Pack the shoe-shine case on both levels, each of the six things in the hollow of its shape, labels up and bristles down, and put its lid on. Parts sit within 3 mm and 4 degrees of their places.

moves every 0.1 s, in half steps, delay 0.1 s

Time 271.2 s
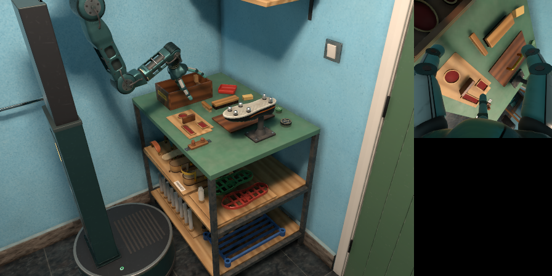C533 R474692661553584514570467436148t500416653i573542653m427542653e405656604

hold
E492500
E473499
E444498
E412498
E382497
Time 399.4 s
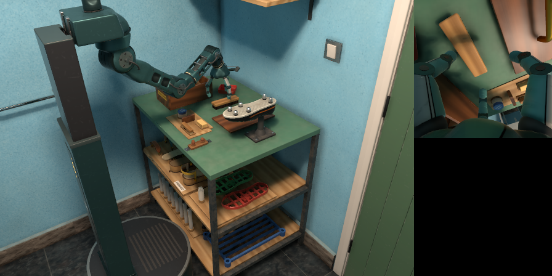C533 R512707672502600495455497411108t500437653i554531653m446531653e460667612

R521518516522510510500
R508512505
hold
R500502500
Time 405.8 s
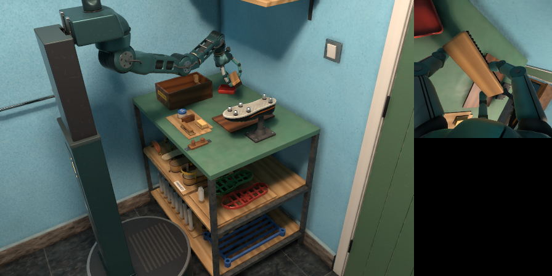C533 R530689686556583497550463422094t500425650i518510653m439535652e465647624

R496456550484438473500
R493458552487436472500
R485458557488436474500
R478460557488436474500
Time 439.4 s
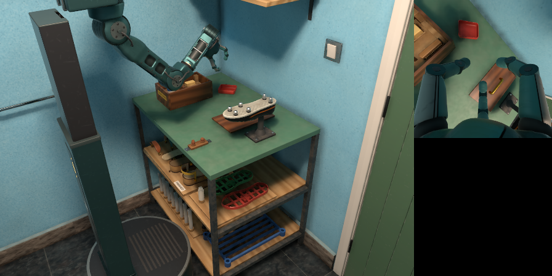C533 R509666673537582544576500435057t500463653i533519653m468519652e457653599

R500544500e500542500
R500542500e502540501
R500538500e502540501
R500538500e502540501
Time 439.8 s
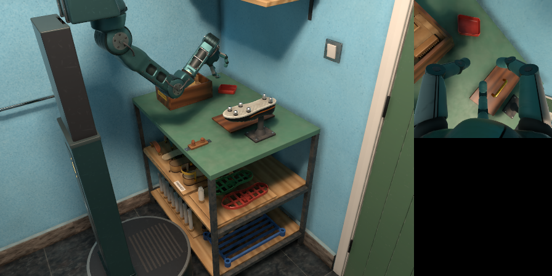C533 R509676673537582544576500435057t500463653i533519653m468519652e457662599

R500542500e500542500
R500540500e502540501
R500542500e500540500
R500538500e502540501
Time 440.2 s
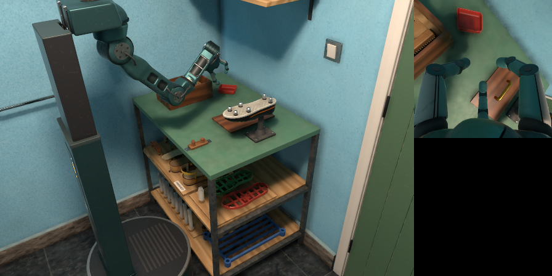C533 R509684673537582544576500435057t500463653i533519653m468519652e457671599

R500542500e500542500
R500540500e500542500
R500542500e500542500
R500542500e500542500
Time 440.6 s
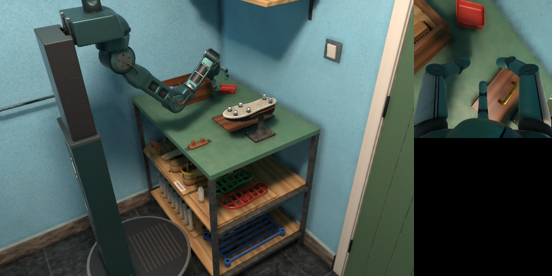C533 R509693673537582544576500435057t500463653i533519653m468519652e457680599

R500542500e500542500
R498540499e500542500
R498538499e502540501
R500532500e503536502
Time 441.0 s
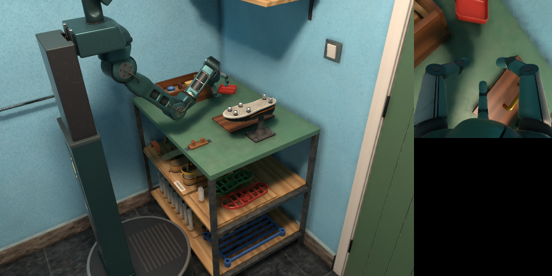C533 R509702673538582544576500435057t500463653i533519653m468519652e457689599

R500520500e505528503
R500510500
hold
hold
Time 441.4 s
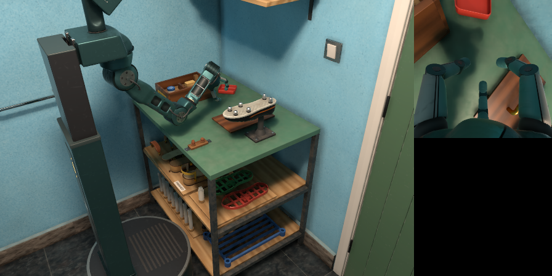C533 R508707673537582544576500435057t500463653i533519653m468519652e458695600

hold
hold
R508492495i499499500m501500500
R518478488503504499500
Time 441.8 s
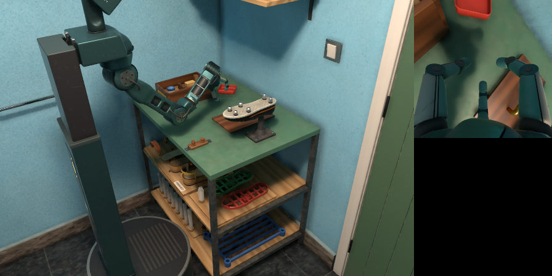C533 R508707673537582544576500435057t500463653i533519653m468519652e458695600

R532464476503508499500
R546456465501510498500
R564456456497514505500
R574466448491518511500
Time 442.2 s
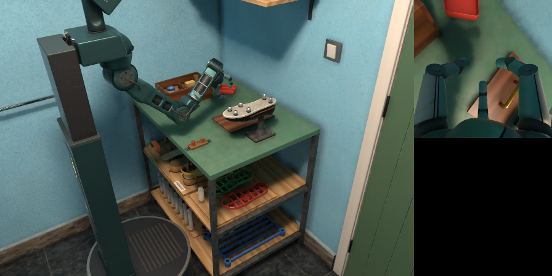C533 R515700668540581543572501431056t500463653i532518653m468518652e462692599

R580486442483520520500
R577510440476518530500
R562528440471516538500
R543538440468516542500
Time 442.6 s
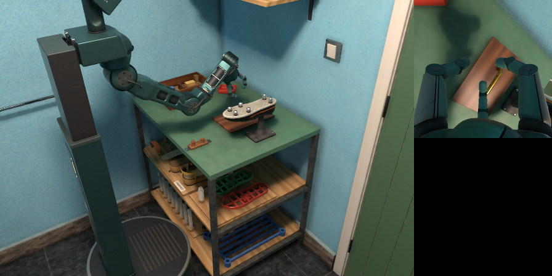C533 R531697656532590528562502422056t500463653i531518653m469518652e475680598

R524538444471512538500
R511534453477508533500
R503526466482506524500
R498516477487504516500
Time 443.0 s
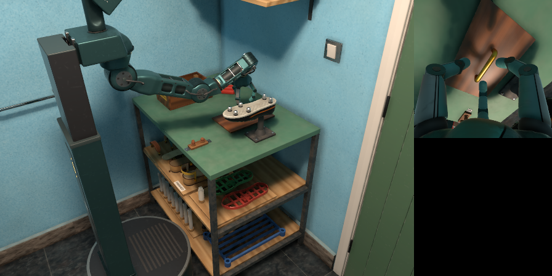C533 R537705644507600506555501416056t500463653i531518653m469518652e485665598

R498508489
hold
hold
hold
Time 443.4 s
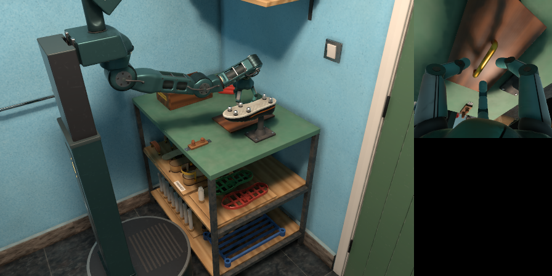C533 R537708640500600500553500415056t500463653i531518653m469518652e487660598

Rt500517500i509505500m491505500
hold
hold
hold
